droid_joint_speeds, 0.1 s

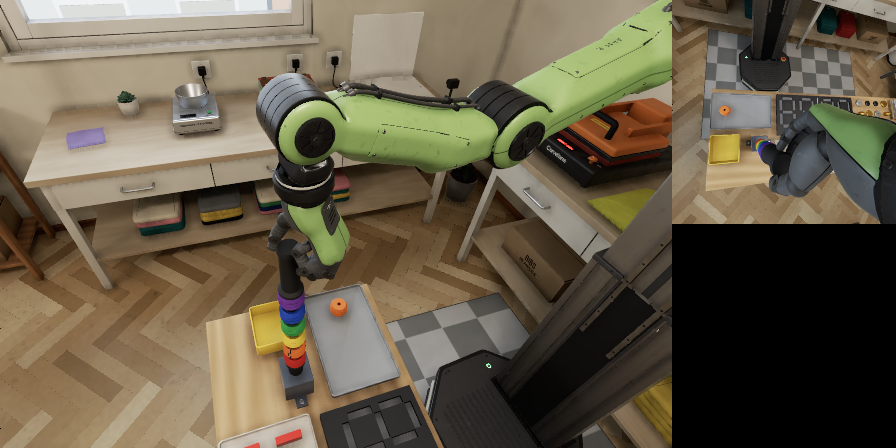R joints 68 -4 40 -111 -138, 680 -162 419, 43 -36 -83, -65 52 -56, 35, tips 14 20 124, 24 70 125, 6 71 124, -10 44 55. Torso joints 927. Base. Camera 772 172 815, -31 -65 -69, -92 38 5

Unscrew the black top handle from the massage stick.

[0.25, 0.03, -0.54, -0.03, -1.21, 0.79, 0.002, -0.028, 0.009, 0.000, 0.000, 0.000, -0.002, 0.010, 0.012, 0.000, 0.000, 0.000, 0.000, 0.000, 0.000, 0.00]
